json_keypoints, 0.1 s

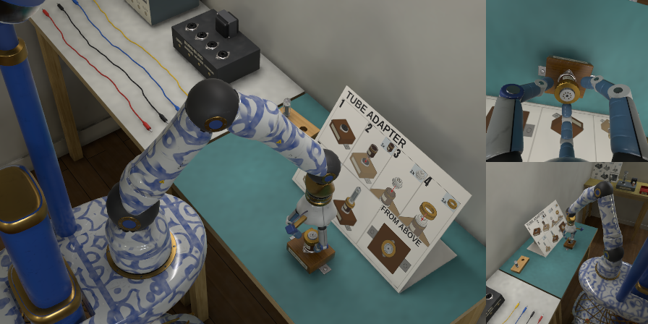R 423 -173 75, -1 0 -100, 29 96 0, 50, tips 0 -32 146, 29 16 147, -29 16 146. Base. Camera -247 -885 1423, 37 55 -75, 84 -55 0
{"arm": {"points": [423.9, -173.2, 194.9, 412.7, -206.0, 74.9, 432.5, -139.3, 75.0], "thumb": [0.0, -32.5, 146.2], "index": [28.6, 16.5, 146.6], "middle": [-28.7, 16.1, 146.3]}, "base": [0.0, 0.0, 0.000]}

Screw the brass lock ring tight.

{"arm": {"points": [423.8, -173.5, 194.7, 430.2, -206.6, 74.4, 415.2, -138.6, 75.0], "thumb": [0.0, -32.3, 146.1], "index": [27.9, 15.8, 146.5], "middle": [-28.0, 16.3, 146.2]}, "base": [0.2, 0.0, 0.000]}
